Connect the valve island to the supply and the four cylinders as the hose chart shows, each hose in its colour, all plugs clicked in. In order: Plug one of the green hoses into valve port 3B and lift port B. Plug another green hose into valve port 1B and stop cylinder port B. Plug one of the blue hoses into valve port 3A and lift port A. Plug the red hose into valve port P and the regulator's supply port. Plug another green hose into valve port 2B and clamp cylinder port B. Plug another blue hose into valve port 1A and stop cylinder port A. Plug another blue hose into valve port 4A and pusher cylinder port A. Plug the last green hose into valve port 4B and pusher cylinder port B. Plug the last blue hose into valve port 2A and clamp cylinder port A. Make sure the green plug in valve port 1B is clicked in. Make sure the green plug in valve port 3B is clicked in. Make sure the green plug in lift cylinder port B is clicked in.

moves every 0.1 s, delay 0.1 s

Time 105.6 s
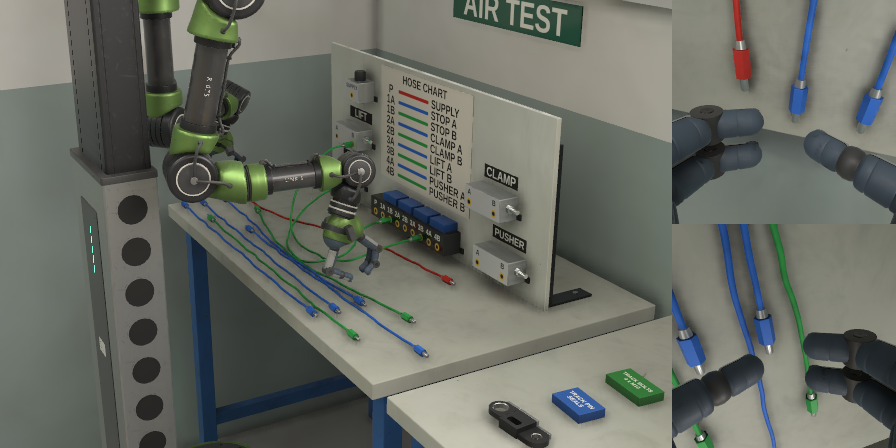C521 R511723740527596503584475549024t500479629i512520631m488520631e429656723 L421719907511597521414520454024t500521630i512480631m488480630e397659824

R499525500497498508500 L499511500498500501500
R500519500498499506500 L499511499498500501500
R502514501499500504500 L499511499498500501500
R508507504 L499511500498500501500
R513503507500500500500 L499511500498500501500
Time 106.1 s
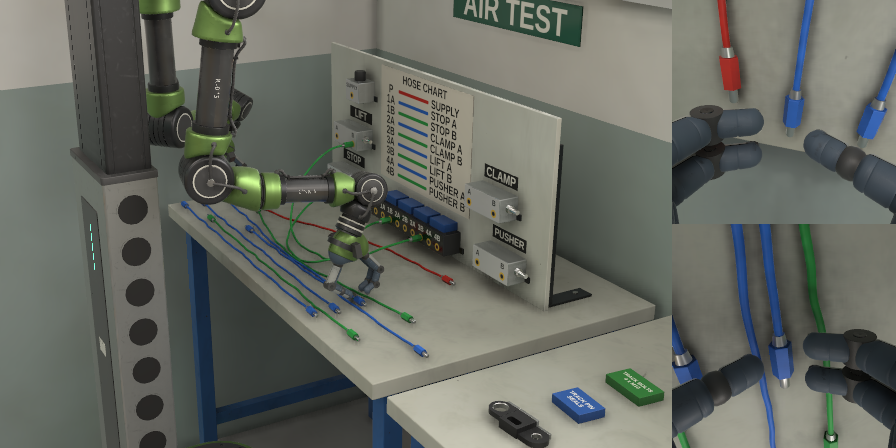C521 R511732741517599501585485551024t500479629i512520631m488520631e436658725 L421724907510598517413517453024t500521630i512480631m488480630e398659826

R512502507 L499516500497500501500
R507502505 L500521499497500501500
R500504500500500501500 L499522499
R496505498 L499519499
R495506496 L499513499
